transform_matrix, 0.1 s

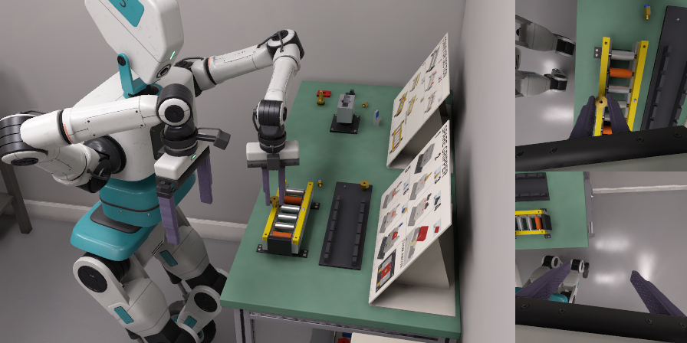R 381 -336 1146, 0 0 -100, 0 -100 0, 128. L 409 27 939, 0 0 -100, 91 41 0, 24. Base. Camera 948 -1203 1956, -35 74 -57, 92 40 -5
right matrix: 1.000 0.001 0.000 0.381 0.001 -1.000 0.000 -0.336 0.000 0.000 -1.000 1.146; gripper: 0.128
left matrix: -0.413 0.911 0.002 0.409 0.911 0.413 -0.001 0.027 -0.002 0.001 -1.000 0.939; gripper: 0.024
base: 0.000 0.000 0.000

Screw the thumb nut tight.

right matrix: 1.000 0.000 0.000 0.381 0.000 -1.000 0.000 -0.337 0.000 0.000 -1.000 1.145
left matrix: 0.045 0.999 0.001 0.409 0.999 -0.045 -0.002 0.027 -0.002 0.001 -1.000 0.939; gripper: 0.000
